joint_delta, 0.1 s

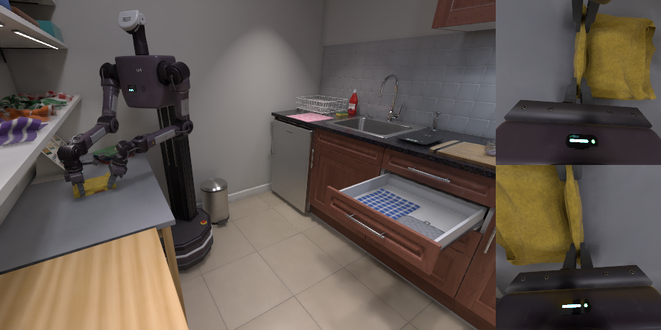R joints 23 -5 -20 64 -7 -92 -117, 526 -84 803, -7 -9 -99, 58 81 -12, 7. L joints -13 -7 -18 97 -11 -59 -9, 431 -16 804, 35 -37 -86, -58 -81 12, 7. Torso joints 820. Base. Camera 1209 1013 1356, -87 -31 -39, -33 94 -2

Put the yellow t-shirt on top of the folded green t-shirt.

R483502514544492483495497 L499516470528530482503498 B500500500
